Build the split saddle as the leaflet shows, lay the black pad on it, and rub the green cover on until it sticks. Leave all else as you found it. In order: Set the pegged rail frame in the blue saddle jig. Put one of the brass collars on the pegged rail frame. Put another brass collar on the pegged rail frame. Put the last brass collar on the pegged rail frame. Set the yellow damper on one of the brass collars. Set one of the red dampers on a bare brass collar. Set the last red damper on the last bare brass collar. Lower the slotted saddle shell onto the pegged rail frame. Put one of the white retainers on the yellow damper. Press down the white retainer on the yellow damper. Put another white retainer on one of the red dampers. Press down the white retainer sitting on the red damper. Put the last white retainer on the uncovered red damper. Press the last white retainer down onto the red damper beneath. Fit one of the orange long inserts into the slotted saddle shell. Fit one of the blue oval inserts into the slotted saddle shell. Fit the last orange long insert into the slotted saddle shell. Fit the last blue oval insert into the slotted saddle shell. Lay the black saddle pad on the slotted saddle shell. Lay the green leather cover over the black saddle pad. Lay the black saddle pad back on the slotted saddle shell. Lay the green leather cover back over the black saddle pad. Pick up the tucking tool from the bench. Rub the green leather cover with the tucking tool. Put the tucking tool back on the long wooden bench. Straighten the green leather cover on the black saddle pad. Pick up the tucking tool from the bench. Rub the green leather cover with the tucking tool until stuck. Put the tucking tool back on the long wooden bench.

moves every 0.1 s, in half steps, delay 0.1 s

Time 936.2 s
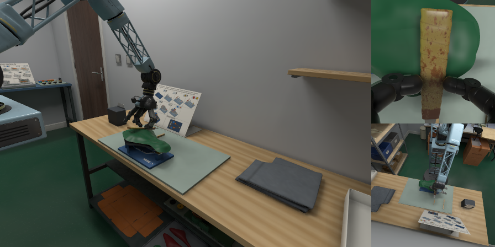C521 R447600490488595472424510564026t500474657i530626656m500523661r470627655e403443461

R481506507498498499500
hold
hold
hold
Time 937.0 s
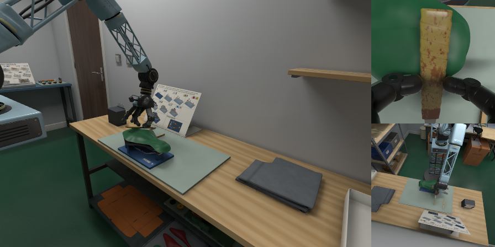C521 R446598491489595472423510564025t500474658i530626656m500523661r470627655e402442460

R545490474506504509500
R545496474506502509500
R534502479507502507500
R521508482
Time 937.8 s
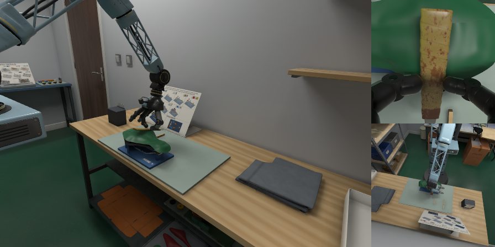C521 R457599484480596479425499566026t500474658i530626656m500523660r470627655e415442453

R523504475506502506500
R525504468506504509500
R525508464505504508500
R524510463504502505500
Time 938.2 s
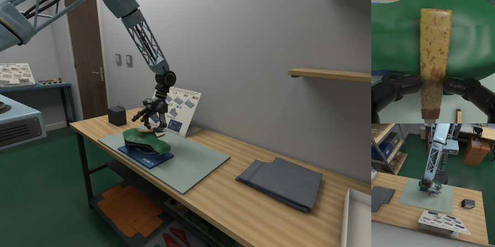C521 R463599478475595483427493568026t500474658i530626656m500523660r470627655e423442448

R519510467504502505500
R517508470
R514506478502500501500
R509504486
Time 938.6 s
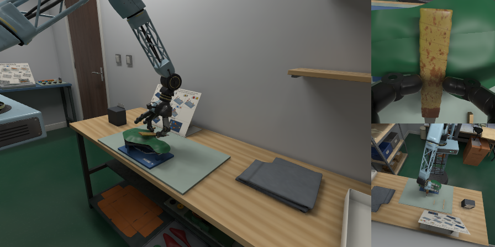C521 R466601472472595486428489568025t500474658i530626656m500522660r470627655e428442443

hold
hold
hold
R497488501502500497500
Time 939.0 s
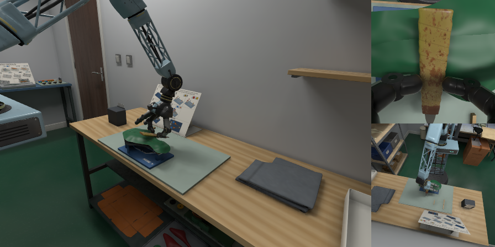C521 R467601471473595486427489568025t500474658i530626656m500522660r470627655e428442443

R492476502506500494500
R469470504510500488500
R449470506515500481500
R432478507513498475500e424436485
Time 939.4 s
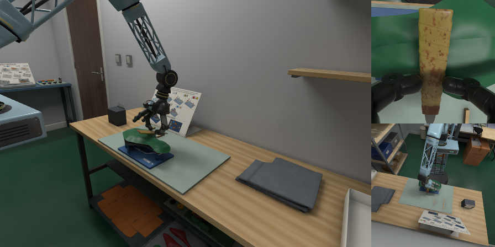C521 R461596472481598493427491567025t500474658i530626656m500522660r470627655e421433439

R427488503513498473500e417446497
R435500501509498475500e427462503
R451506499506500480500
R471510501502500489500
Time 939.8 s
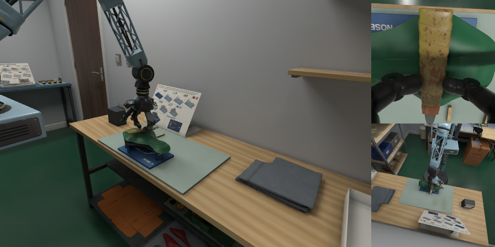C521 R448595473499600500425500566025t500474658i530626656m500522660r470627655e406424439

R489514502
R499516502
R500514500
hold
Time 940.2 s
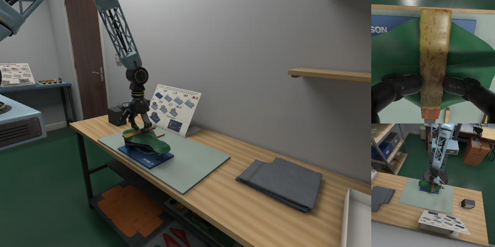C521 R447598473501600500425501566025t500473658i530626656m500522660r470627655e406425441

hold
R510506492502500504500
R518504483504500505500
R528506475506500506500
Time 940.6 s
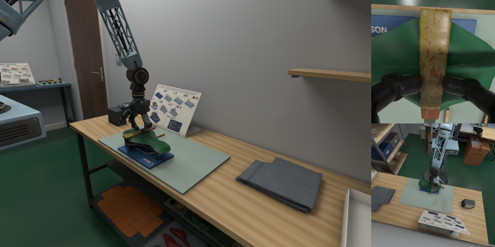C521 R448598472499600501425499566026t500473658i530626656m500522660r470627655e409425438

R532508473506500509500
R535508468508500510500
R541510462506500509500
R545512460506500506500
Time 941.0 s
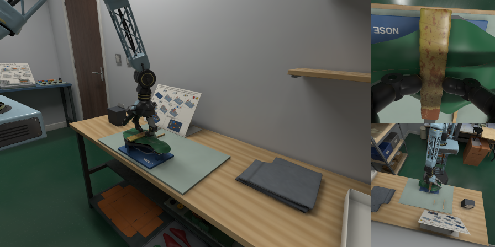C521 R455599465493600506425491566026t500473658i530626656m500522659r470627655e421426429

R548512462504500505500
R550510458502500504500e543512466
R548508457e534510472
R544504461e528508475
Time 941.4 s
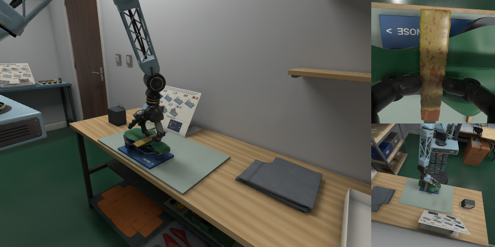C521 R465600457491599508425488565025t500473658i530626656m500522660r470627655e430428421

R540502464e524506477
R538502467e521506482
R534502472e520506484
R528502475e516506486
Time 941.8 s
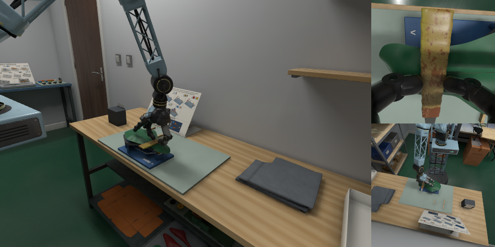C521 R473600450491599508425488566026t500475657i530626656m500523661r470627655e435429417

R522502481e512504489
R512502489e509504494
Re504502498
R501502498
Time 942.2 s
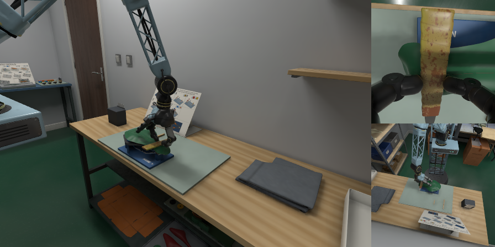C521 R476600447491599508425488566026t500474657i530626656m500523661r470627655e436429415

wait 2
R500492496
R500480496
R506472499499500497500
R512470507498504496500
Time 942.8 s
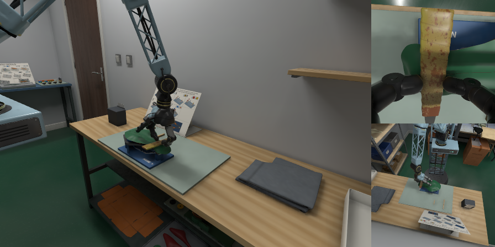C521 R476598447491599508425488566025t500474658i530626656m500523661r470627655e434427414

R519472522498510496500
R531474536499516494500
R542476550497522493500e475504543
R544482561498528492500e475512555
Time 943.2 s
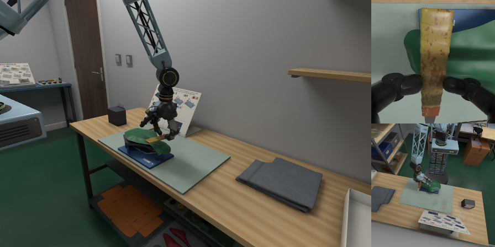C521 R482592452496600507431492572025t500474658i530626656m500523661r470627655e429426420

R543490570498532492500e474520564
R539496572496532491500e475526569
R533500578495532492500e473532573
R526504578495530492500
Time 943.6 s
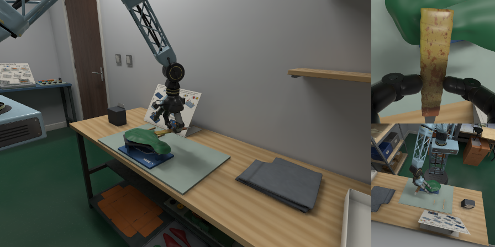C521 R491590467502600505450497586025t500474658i530626656m500523661r470627655e424431434

R519510571497524493500
R509514560499518494500
R502518542499512497500
R495520523501508498500
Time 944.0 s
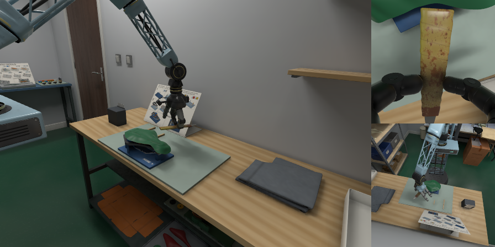C521 R494592482506600502465500594025t500474658i530626656m500523661r470627655e421438445

R493522512
R491520506
hold
R498502499
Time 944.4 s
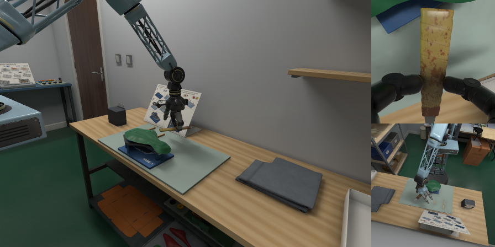C521 R493597484507600503468500595025t500474658i530626656m500523661r470627655e421440447

hold
R500500500500502500500
hold
hold
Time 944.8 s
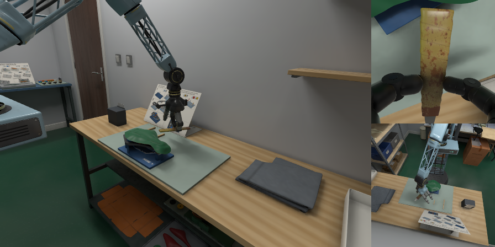C521 R493597484507600503468500595025t500474658i530626656m500523661r470627655e421441447

R496506495500506500500
R493516493500510500500
R490522494500510500500
R488520493500510500500
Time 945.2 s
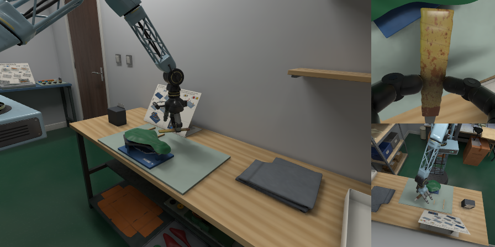C521 R492599483507600502473500596025t500474658i530626656m500523661r470627655e421442449

R484514492
R480510494
R483506496
R485504498
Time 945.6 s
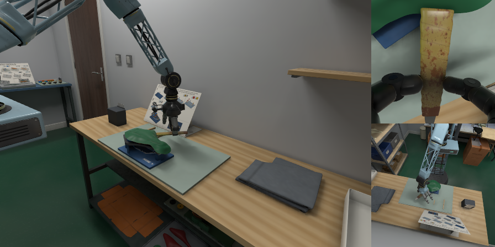C521 R488603482507600502476500597025t500474658i530626656m500523661r470627655e420442449

R485500498
R485498498
hold
hold
